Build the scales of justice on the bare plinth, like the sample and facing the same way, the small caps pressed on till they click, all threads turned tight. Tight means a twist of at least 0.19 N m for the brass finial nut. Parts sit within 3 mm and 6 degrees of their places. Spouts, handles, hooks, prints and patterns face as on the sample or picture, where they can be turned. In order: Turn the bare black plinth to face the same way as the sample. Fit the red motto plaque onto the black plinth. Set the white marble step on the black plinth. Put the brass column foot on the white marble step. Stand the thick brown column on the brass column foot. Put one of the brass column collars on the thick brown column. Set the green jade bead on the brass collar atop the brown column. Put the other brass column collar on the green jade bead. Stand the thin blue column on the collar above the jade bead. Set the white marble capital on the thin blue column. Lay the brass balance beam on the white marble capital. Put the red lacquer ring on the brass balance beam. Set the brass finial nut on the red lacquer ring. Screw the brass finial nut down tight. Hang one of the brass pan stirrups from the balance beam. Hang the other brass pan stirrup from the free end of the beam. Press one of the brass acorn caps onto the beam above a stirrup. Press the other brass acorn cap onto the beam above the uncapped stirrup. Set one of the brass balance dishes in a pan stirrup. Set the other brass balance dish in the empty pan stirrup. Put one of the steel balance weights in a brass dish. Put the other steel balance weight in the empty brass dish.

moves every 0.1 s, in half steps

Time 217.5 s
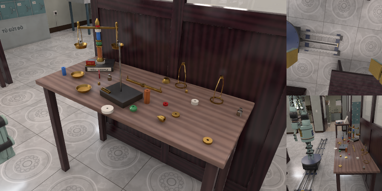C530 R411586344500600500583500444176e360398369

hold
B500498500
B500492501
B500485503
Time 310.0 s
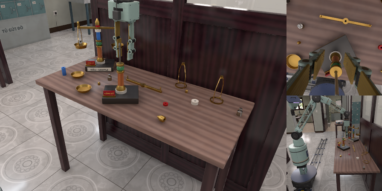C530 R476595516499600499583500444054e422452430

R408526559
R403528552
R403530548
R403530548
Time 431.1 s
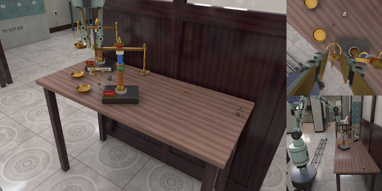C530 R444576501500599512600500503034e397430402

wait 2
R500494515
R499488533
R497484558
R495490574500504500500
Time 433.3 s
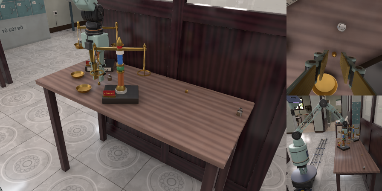C530 R439636536501600500583499444034e409469457

hold
hold
R500514500
R502530499
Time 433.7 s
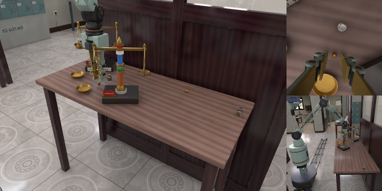C530 R438637536500600501583500444034e409469457

R502538499
R499530498
R499518498
hold
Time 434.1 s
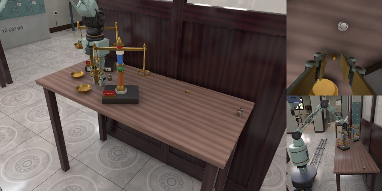C530 R438643536500600500583500444034e410473460

R500500500
hold
R500500500500500500475
hold
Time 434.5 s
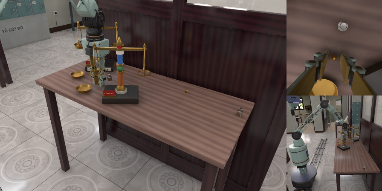C530 R438643536500600501583500444034e410473460

hold
hold
hold
hold
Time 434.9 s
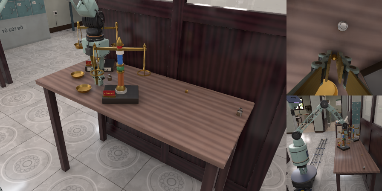C530 R439643536500600501583500444014e410473460

hold
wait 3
R500482500
R500462500
R500434496
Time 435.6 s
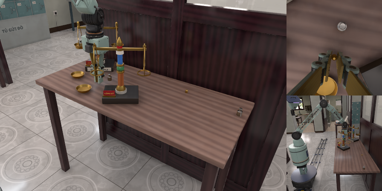C530 R438638536500600501583500444014e410470458

R501420493
R502402488498500501500
R503394486
R504390483
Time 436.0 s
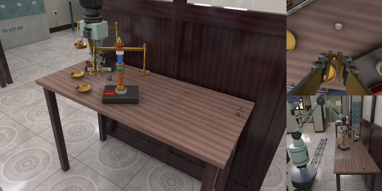C530 R439617533500600501583501444014e406460448

R504392483
R503392486
R503392486
R504392479
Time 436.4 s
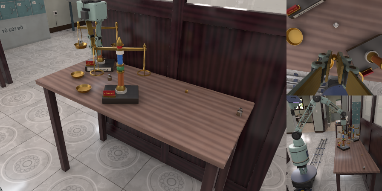C530 R439597530500600501583501444014e403450436

R506396473
R508402457
R510412441
R513426425
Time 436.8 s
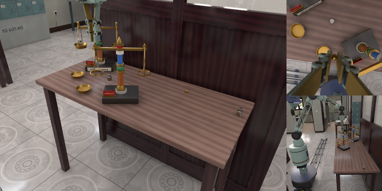C530 R441575520500600502583501444014e400440423

R516440415
R515458413
R513474423
R509502450
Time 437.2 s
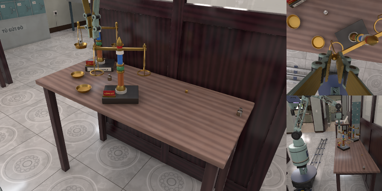C530 R444567503500600502583501444014e397432407

R505522476
R502524495
hold
R500500500
